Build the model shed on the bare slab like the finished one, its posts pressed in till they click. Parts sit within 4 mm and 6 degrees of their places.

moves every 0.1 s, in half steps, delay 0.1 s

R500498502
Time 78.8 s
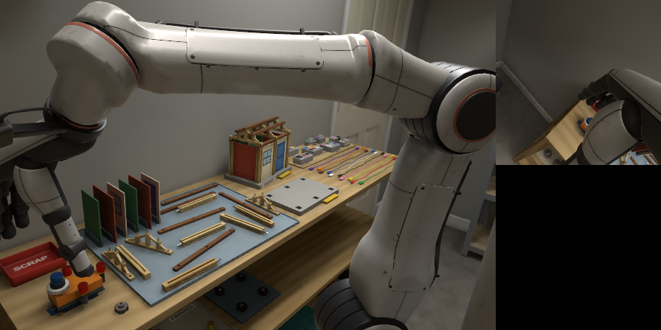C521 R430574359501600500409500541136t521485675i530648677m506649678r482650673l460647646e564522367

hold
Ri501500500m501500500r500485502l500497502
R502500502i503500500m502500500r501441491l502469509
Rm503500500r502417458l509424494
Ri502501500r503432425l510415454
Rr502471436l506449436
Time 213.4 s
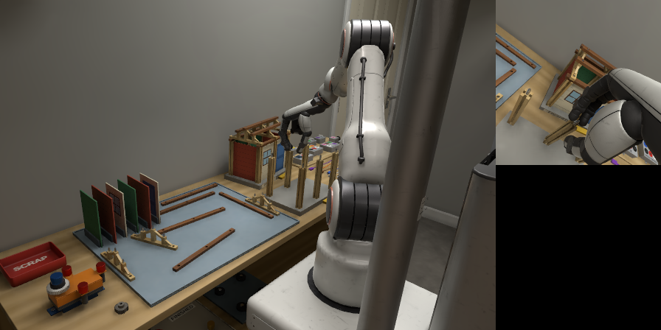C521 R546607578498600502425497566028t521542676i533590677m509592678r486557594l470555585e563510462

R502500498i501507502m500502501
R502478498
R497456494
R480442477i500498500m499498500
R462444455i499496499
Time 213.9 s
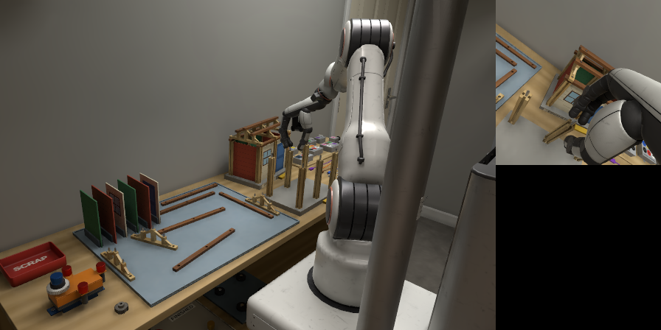C521 R546601577499600500425500566032t521542676i534596679m509594678r486557594l470555585e562507458

R449464437i499496499
R442488428
R442512428
R449526437
R470540462
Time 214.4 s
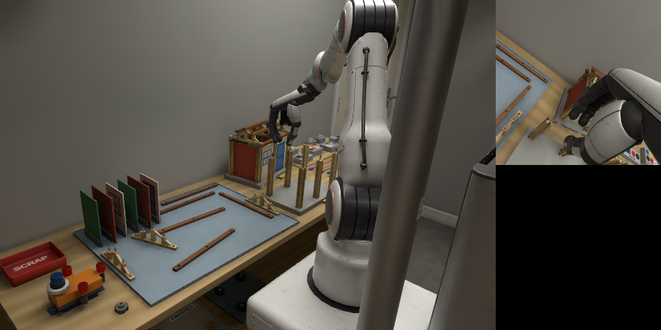C521 R531597561500600500425500567029t521542676i533592678m509592678r486557594l470555585e557499443

R485550482
R497546494
R500536498
R502524498
R501524496i500499500
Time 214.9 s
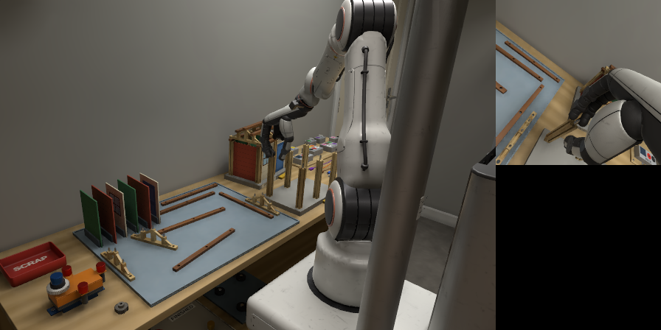C521 R528607558500600500425499567027t521542676i533591678m508589677r486557594l470555585e556500445

R501526496m501503501
Ri501501500m501504502
R504524497m501506502
Rm501506503
Ri500502501m500507503
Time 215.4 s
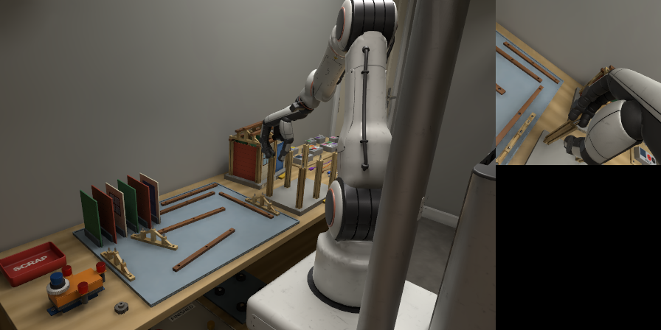C521 R528608558498600502425498567026t521542676i534590677m509588676r486557594l470555585e557500445

Rm500508503
Rm500508504
R502516498i500502501m500509504
R502506498i500503502m500509505
R502488498m500510504
R502468498m501510504
R500456500i500499499
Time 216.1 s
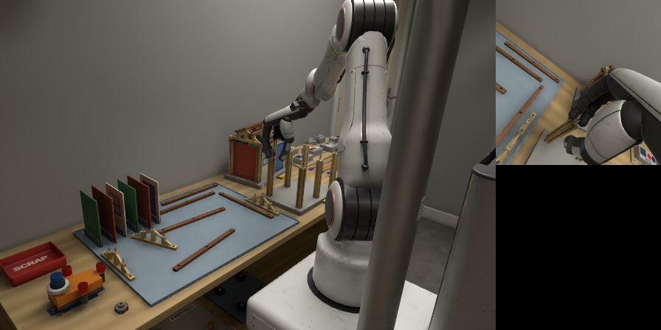C521 R528606557499600500425499567031t521542676i534593679m509595680r486557594l470555585e557499443

R500456500i500498499m500497499
R500468498m499493497
R500480498
R500492498
Rm500499500
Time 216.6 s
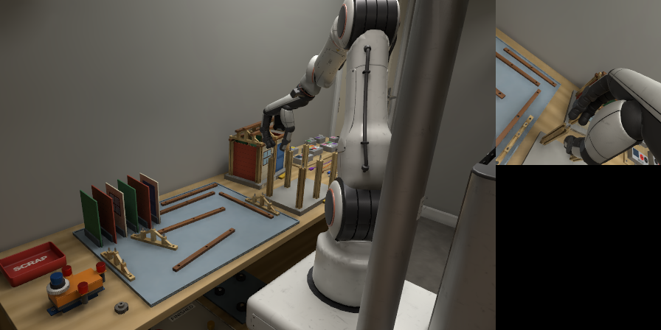C521 R528598557500600500425500566029t521542676i534591678m509592678r486557594l470555585e556498441

hold
hold
R502496498t500504500i500494500m500495500
R499492496
R493486493m500495500
R482480489t500499500m500499500
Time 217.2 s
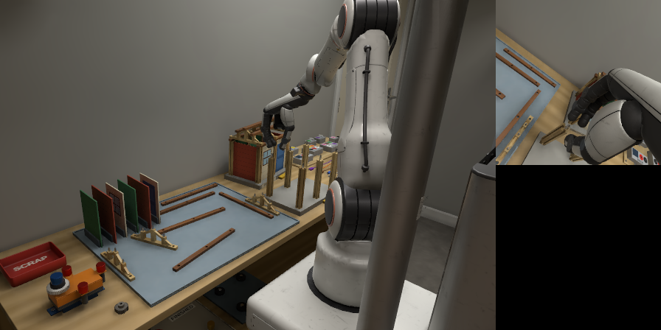C521 R528597557500600500425500566020t521545676i534586678m509587678r486557594l470555585e556498441

R464478477500496500500t501506499i499496499m500497499r500500498l500500499
R448480466500490500500t500501500i500499500m500499500r500500501l501500500
R428482455500484500500t500503499i500498499m500498499r500501500
R412486447500476500500t500509498i499496499m500495498r500501497l500501497
R401490441500470500500t500500501i500502500m500501500r499500500l500500501
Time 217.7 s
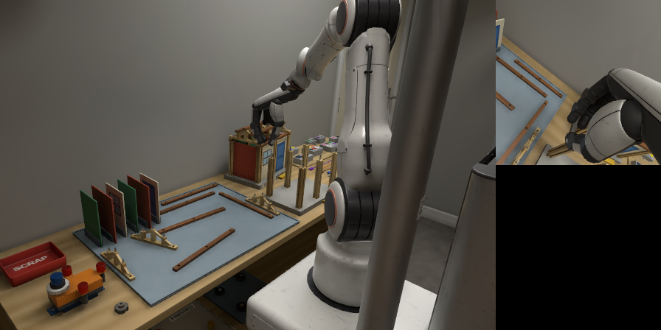C521 R511591548500600500418500557011t522550675i533582677m509583677r486558593l470556584e553496435

R394494436500464500500m500502501r500500501l500500501
R390496435498460502500r500500502
R390496435498458502500
R390500435498454502500
R388502433498452502500
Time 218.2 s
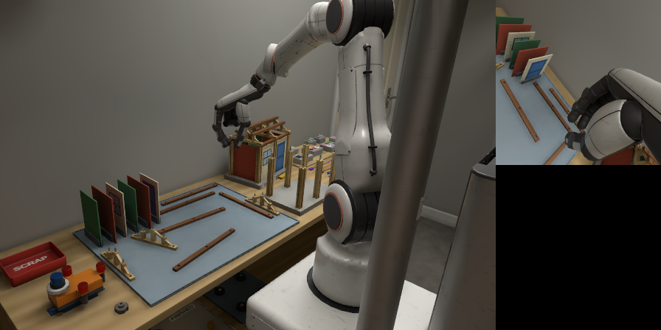C521 R481590531501600501403501522016t522548677i534585678m509585678r486557594l470556584e548497435

R388502433498450502500
R388504433498448502500
R388506435498450502500
R388508435496452503500
R390508437498452502500
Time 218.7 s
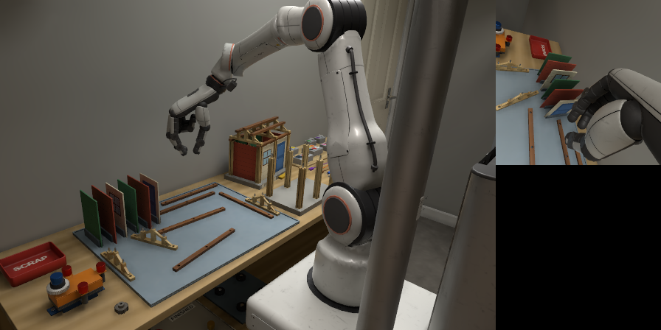C521 R450592514502600500403502476016t522548677i534585678m509585678r486557594l470556584e535502443

R390510437499454504500
R390512435499456504500
R390514433498458502500
R394516436498464502500
R395520438498468502500
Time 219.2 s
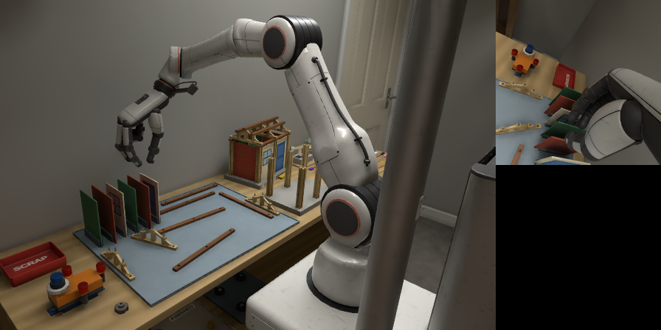C521 R422595498501600500419501442016t522548677i534585678m509585678r486557594l470556584e515514450

R404524445498474502500
R410526448498480502500
R428530457
R444534465
R464532479
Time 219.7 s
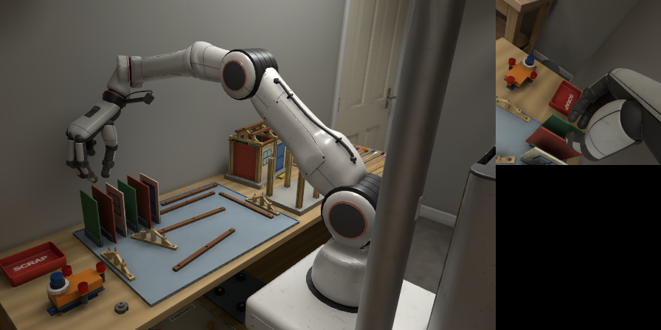C521 R398603485502600500431501428016t522548677i534585678m509585678r486557594l470556585e498528451

R485524492
R498514500
R502506502
hold
R504498501500500502500
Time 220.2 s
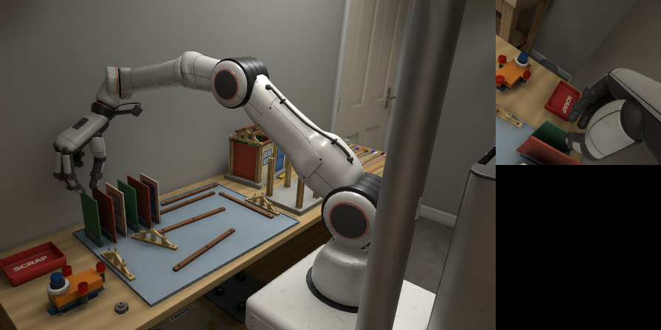C521 R394608483501600500430500428016t522548677i534585678m509585678r486557594l470556585e497530451

hold
hold
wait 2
R504498501
R507498503
hold
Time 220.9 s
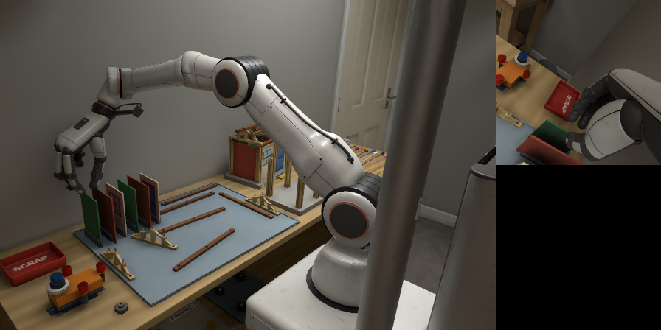C521 R394608483500600500430500428016t522548677i534585678m509585678r486557594l470556585e497529451

hold
hold
R502506498
R501516496
R503532495
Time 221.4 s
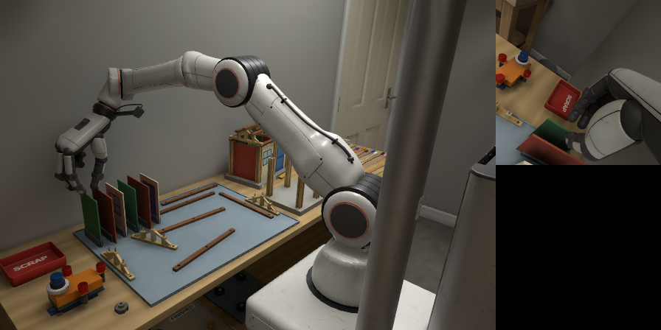C521 R394611483500600500430500428016t522548677i534585678m509585678r486557594l470556585e497530451

R504542497
R504534499
R502516502
hold
hold
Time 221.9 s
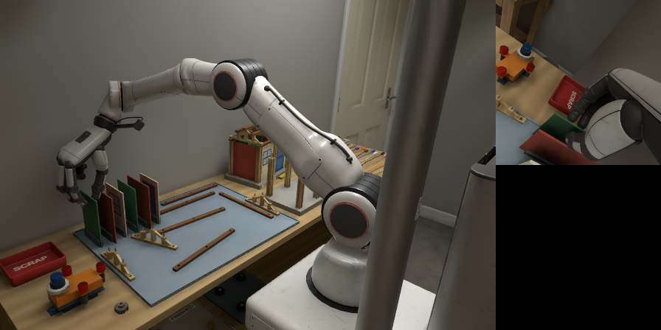C521 R394617483500600500430500428016t522548677i534585678m509585678r486557594l470556585e496531452

R504498499
hold
Rt500504500i500498500m500498500
Rt500506500i500496500m500495500
Rt500506500i500496500
Rt500506500i500496500m500495500
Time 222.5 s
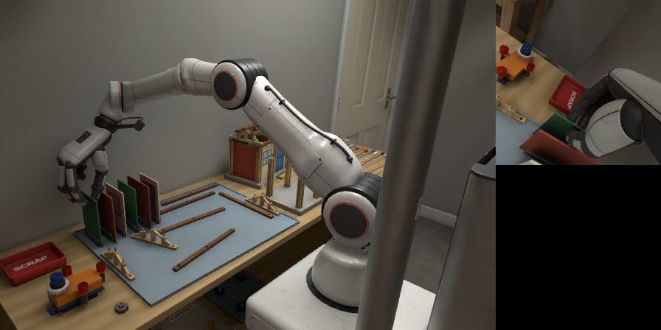C521 R394617483500600500430500428007t522553677i534582678m509581678r486557594l470556585e496531452

Rt500505500i500496500m500495500
Rt500505500i500496500m500495500
R502498500t500500499i500495500m500500499
Ri500497500m500501499
Rt500513496i499496498m500494497r500500498l500500499
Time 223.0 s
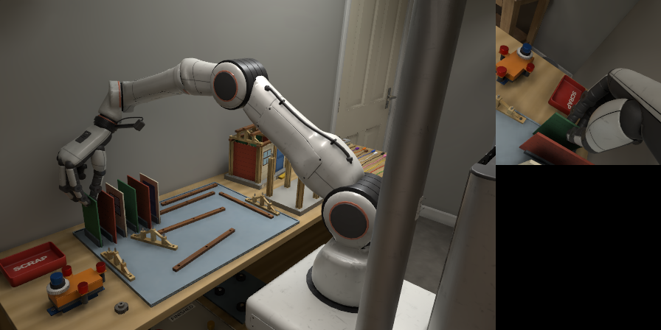C521 R394617483500600500430500428002t522555677i534577678m509578678r486557594l470556585e496531452

Rt502524492i498493496m499489496r500500496l501500496
Rt503530489i497489495m499486494r500500496
Ri497487495r500500496l501501496
Rr500500496l501501496
Rt503527489m499486493r500501496
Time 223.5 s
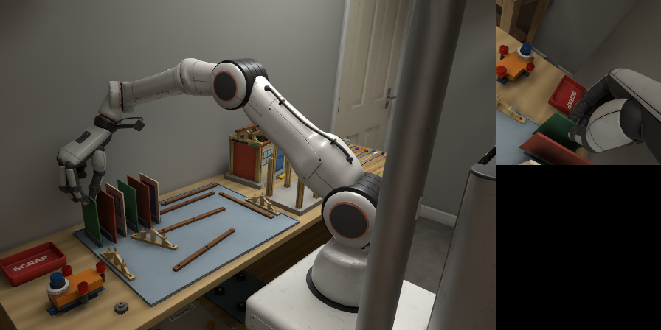C521 R394617483500600500431500428000t522558677i534578678m509577678r486557587l470557578e496531452

Rr500501496l500501497
Rr500501496l500501497
R504494499
R504490499r499501496l500501497
R502480500
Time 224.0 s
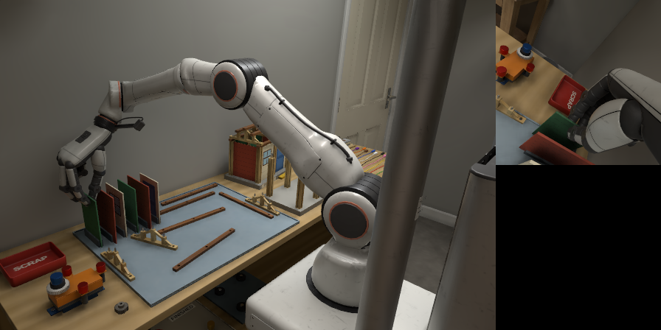C521 R394616483500600500431500428000t522558677i534577678m510577678r486558582l470558574e497531452

R502464500
R502440500r500502499l500501499
R504416501500502500500
R504396501500508500500
R508384501500514500500
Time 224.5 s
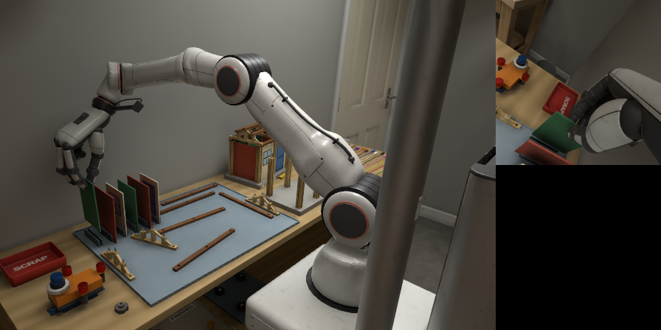C521 R394599483500600500429499430000t522558677i534578678m510577678r486560580l469560572e499527450

R521378507500518500500
R543376515500524500500
R575396528500528502500
R601416538500530502500
R618442542500532500500
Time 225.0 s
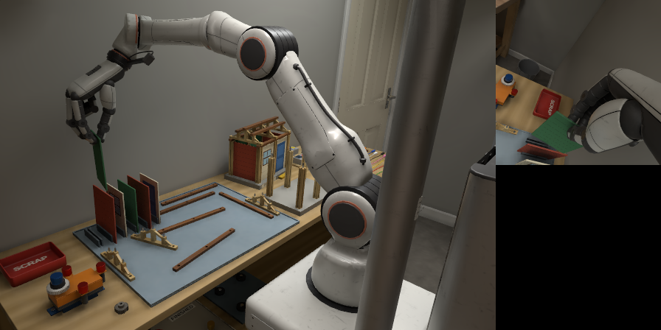C521 R412568489498600500413498451000t522558677i534578678m510577678r486560580l469560572e516510444

R628458540500534500500
R631470535500536500500t503526489m498485492r499501499
R636476537500536498500
R634482537500538498500
R633486545500540498500
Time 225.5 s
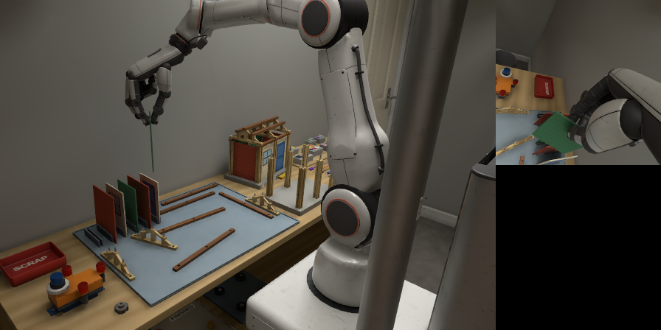C521 R444562498497600501402497481000t522558676i534578678m509577677r485561579l469560572e542496428

R626486551500538498500
R622486563500538498500
R614484577500538498500
R605484588502538498500
R597484600502540498500
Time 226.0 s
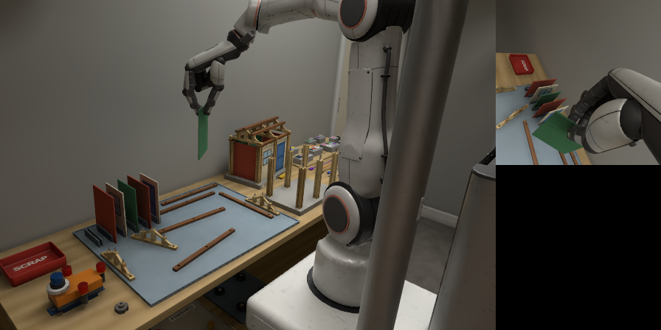C521 R479557518495600501402495521000t522558676i534578678m509577677r485561579l469560572e553493419

R590484605500538498500
R587486610500536498500
R587486612502534498500
R591486609502532498500
R594488602502530498500
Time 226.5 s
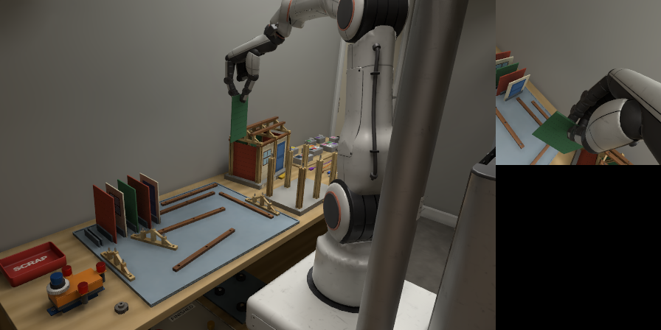C521 R501553544495600501413495549000t522558676i534578678m509577677r485561579l469560572e553495429

R599496595504528499500
R599506587504524499500
R600522577502518498500
R592538566502512498500
R568556548
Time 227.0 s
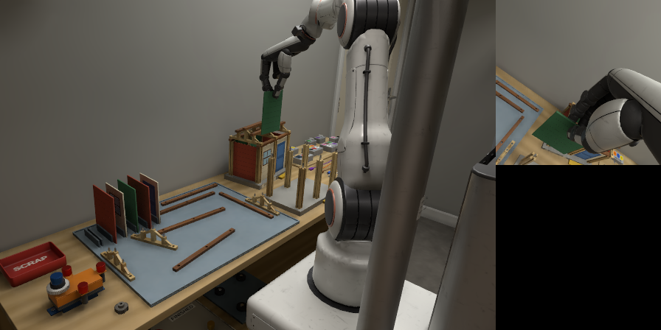C521 R530559567496600502425495566000t522558676i534578678m509577677r485561579l469560572e557499443

R546564531
R521556515
R507540505
R502520500
R500510498502502500500
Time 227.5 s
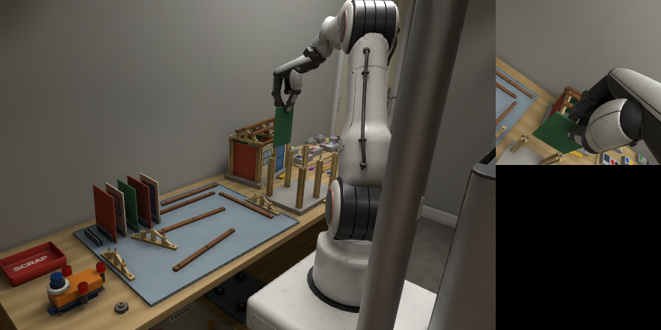C521 R535570570496600503425495566000t522558676i534578678m509577677r485561579l469560572e559501447

hold
hold
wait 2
R499498496
R497498494
Rt503525490m498484492
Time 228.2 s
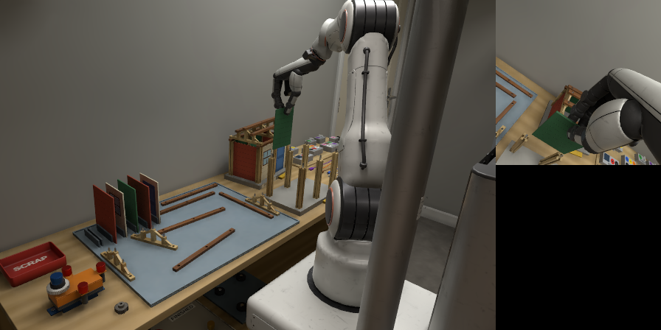C521 R535570570496600503426495567000t522558676i534578678m509577677r485561579l469560572e559500447

hold
hold
R500498498500496498500
R500500498498494498500
R499502496498494498500
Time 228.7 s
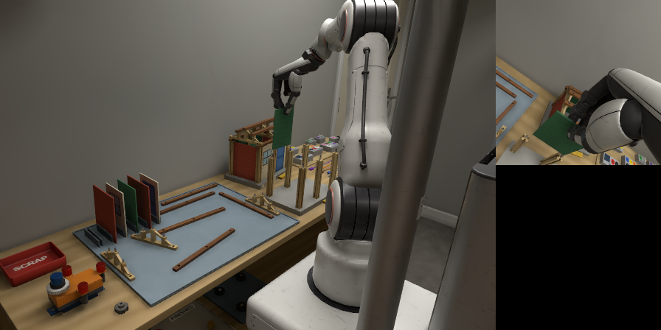C521 R534570570497600503424496565000t522558676i534578678m508576677r485561579l469560572e559501448

R502504498
R500504498
R500506498
R499510496
R499514496
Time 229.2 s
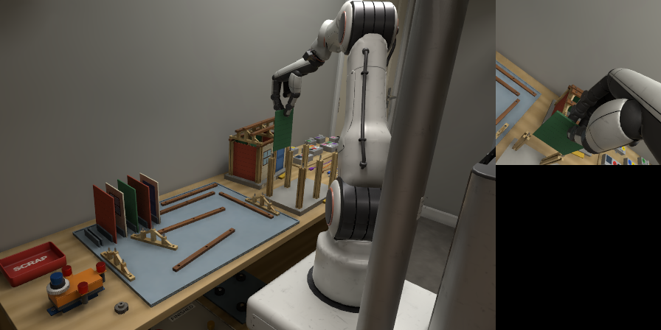C521 R534572570497600502423497564000t522558676i534578678m508576677r485561579l469560572e559501448

R500514498
R500512498
R502508498
R501504496
hold
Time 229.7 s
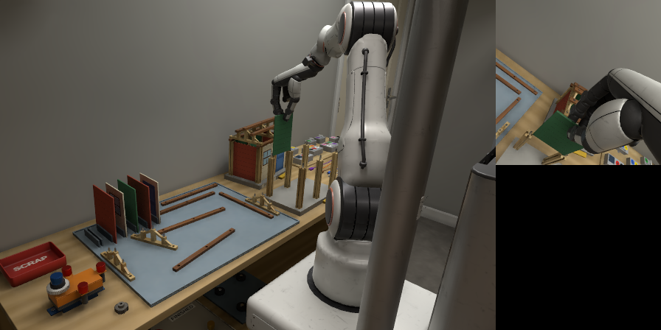C521 R534576570497600502423497564000t522558676i534578678m508576677r485561579l469560572e559501449

hold
hold
hold
R500498498500496500500
R500498498500494500500
hold
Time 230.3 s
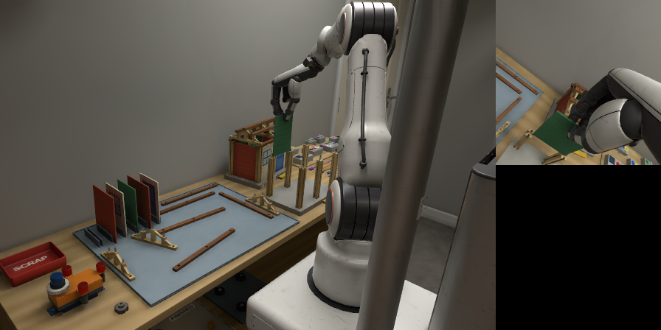C521 R534576570497600502421497562000t522558676i534578678m508576677r485561579l469560572e559502449

R500498498498498502500
hold
R500498498500498500500
hold
Rt502525490
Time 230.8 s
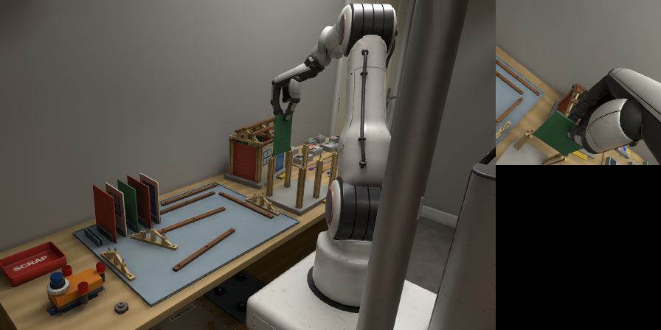C521 R534576570497600501421496561000t522558676i534578678m508576677r485561579l469560572e559502450

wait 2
R500500498
R500504498
R499508496
R501510496
R502506498
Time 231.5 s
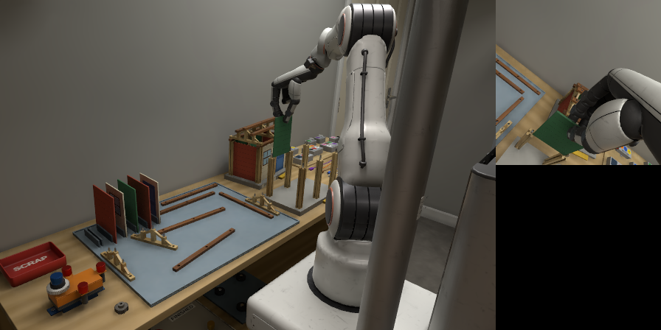C521 R534578570497600501421497561000t522558676i534578678m508576677r485561579l469560572e559502450

R500502498
hold
hold
hold
R502500498
R500504498t502525491i497486494
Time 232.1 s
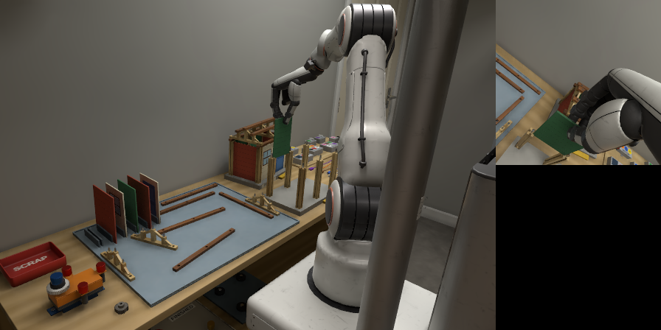C521 R534579570497600501421496561000t522558676i534578678m508576677r485561579l469560572e559502450

R500516498
R499530496
R501550496
R499568496
R500584498
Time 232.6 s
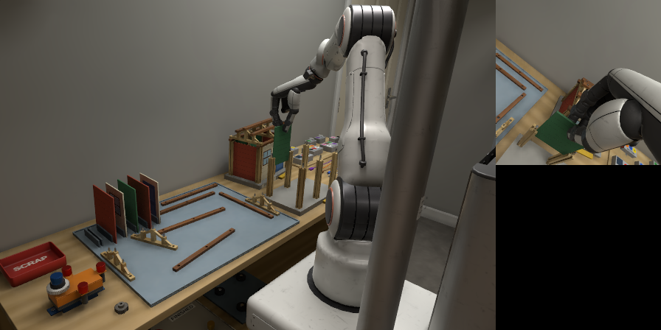C521 R534590570497600501421497561000t521558677i534577678m508576677r485561579l469560572e559503452

R500590498
R502584498
R501574496
R499554496
R499534496
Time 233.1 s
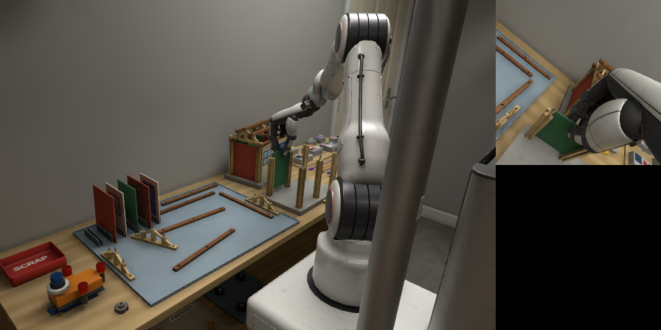C521 R534612570497600501421497561000t521558677i534577678m508576677r485561579l469560572e559507458

R499518496
R500506498
R500500498
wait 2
Rt500513495i498493497m500492496
Rt500501500i500499500m500499500
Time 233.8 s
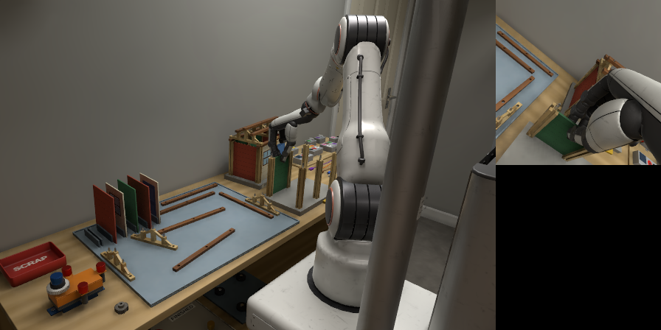C521 R534614570497600501421496561000t521558677i534577678m508576677r485561579l469560572e559507459

Rt500499500i500501500m500501500
Rt500499500i500502500m500502500
Rt500499500i500502500m500502500
Rt500498500i500503500m500503500
Rt500491499i500507500m500507500r500498505l501497503
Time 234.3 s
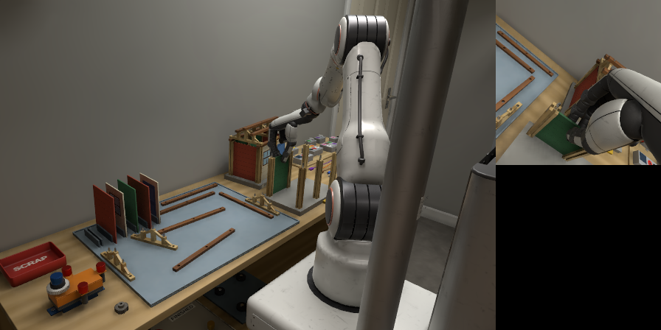C521 R534614570497600501421497561004t521554677i534580678m508579678r485561579l469560572e559507459

Rt500493499i500506500l500498504
Ri500503500m501504500r501496506l501497508
Rr500499508l501499505
R500496498i500499500r500499506
R500494498r500501505l501500502
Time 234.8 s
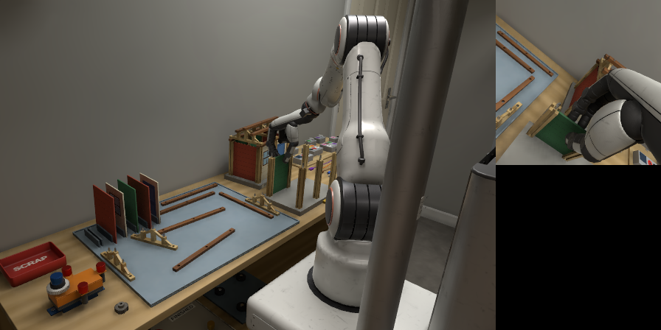C521 R534614570497600501421496561017t521548676i534586678m509585678r486557589l469556580e559507459

R502486498r500500503l501500502
R502474498r500500503l500500502
R493458493l500500503
R477444483500498500500
R454438469500492500500
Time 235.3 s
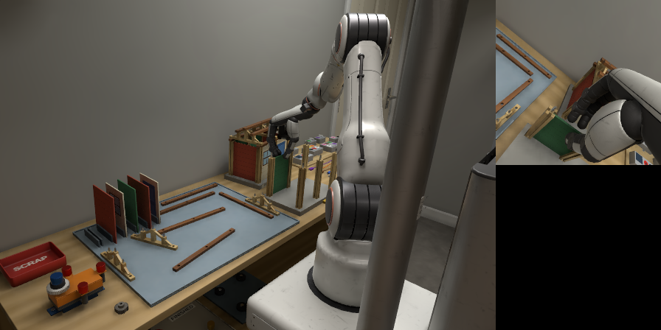C521 R533608569496600501421496561016t521547676i534585678m509585678r486557594l469556584e559505455

R432446454500482500500l501499501
R411458441500476500500
R396466432500470500500
R389474427498464500500
R387482427498460500500
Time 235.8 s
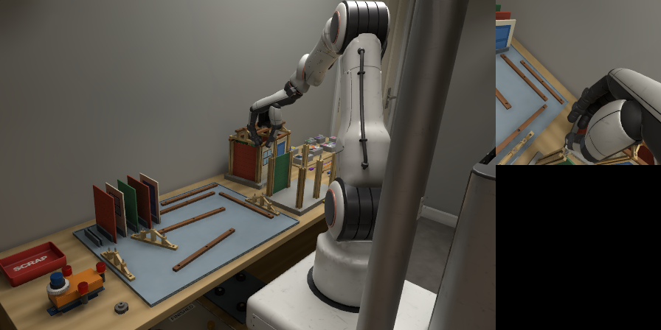C521 R510595556497600502410496543016t521547676i534585678m509585678r486557594l470555585e552500446

R387488427498456500500
R387492425498454502500
R385496425498452502500
R385498427498452502500
R385502427498452502500
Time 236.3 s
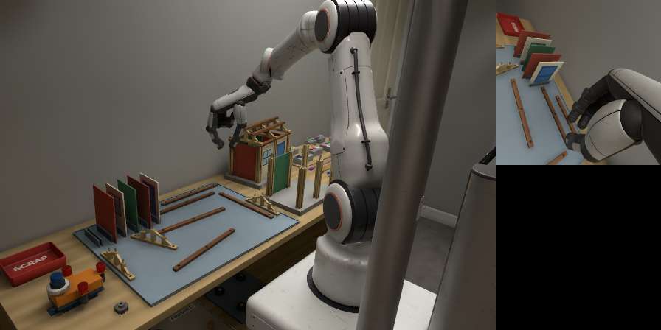C521 R476593535497600500400497498016t521547676i534585678m509585678r486557594l470555585e544501446

R385504425498450502500
R387506425498452502500
R387508427498454502500
R387510429498456502500
R387512427498458502500
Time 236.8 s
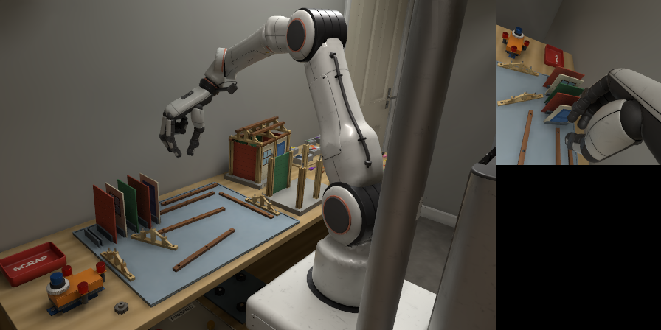C521 R445595516498600499410498455016t521547676i534585678m509585678r486557594l470555585e529508452

R387516425498460502500
R389518427498464502500
R394520432498472502500
R401522437498478502500
R414524445498486502500
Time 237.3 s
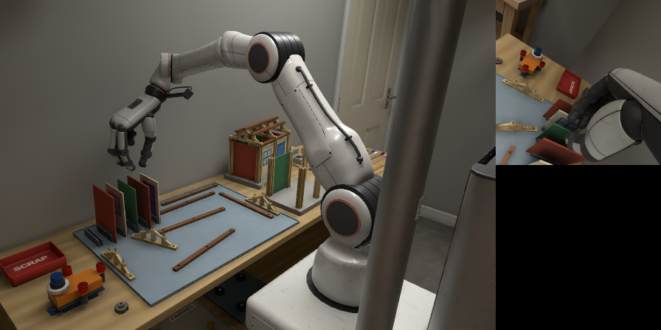C521 R417599500499600498427497432016t521547676i534585678m509585678r486557594l470555585e509521455

R425528451
R446526464501498504500
R470524478501500504500
R489518492
R498512500
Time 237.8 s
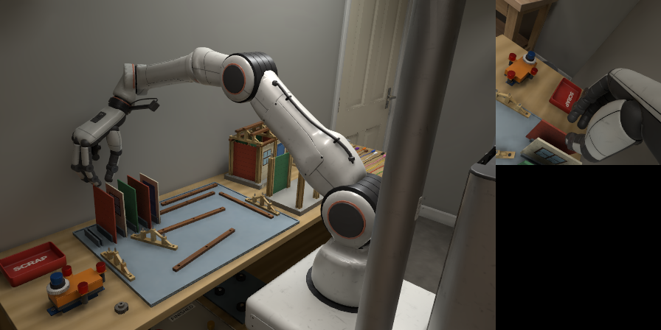C521 R401607489499600497431497428016t521547676i534585678m509585678r486557594l470555585e501528454

hold
hold
R504498501
hold
hold
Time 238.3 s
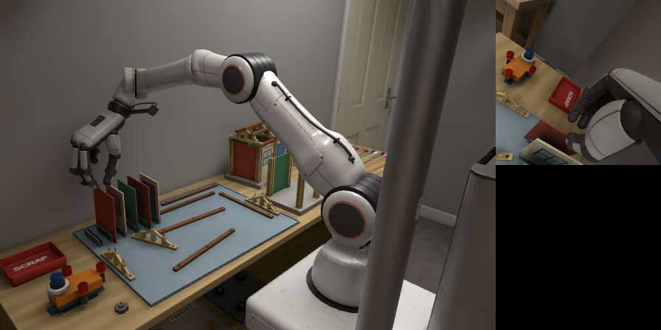C521 R401608490498600497431496428016t521547676i534585678m509585678r486557594l470555585e501528454

hold
hold
R504498501
R506498501
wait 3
R502504500
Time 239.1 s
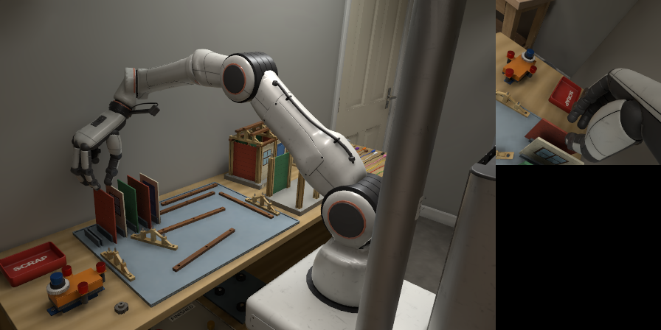C521 R401608490498600497431496428016t521547676i534585678m509585678r486557594l470555585e501528455

R500516498
R499532496
R502542498
R502534500
R502518500
